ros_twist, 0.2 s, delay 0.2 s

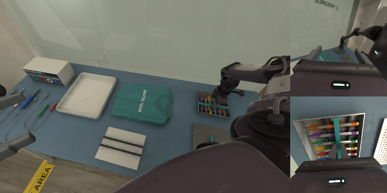R 316 -674 887, -1 -1 -100, -71 71 0, 13. L 364 87 1370, 8 -99 -7, -99 -9 7, 110. Base. Camera 119 -43 1609, 52 -33 -79, -53 -85 0

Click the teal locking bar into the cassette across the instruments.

right_twist: {linear: {x: -0.004, y: 0.002, z: -0.005}, angular: {x: 0.02, y: 0.02, z: 0.00}}
right_gripper: {position: 0.024}
left_twist: {linear: {x: 0.000, y: 0.000, z: 0.000}, angular: {x: 0.00, y: 0.00, z: 0.00}}
left_gripper: {position: 0.110}
cmd_vel: {linear: {x: 0.000, y: 0.000}, angular: {z: 0.00}}
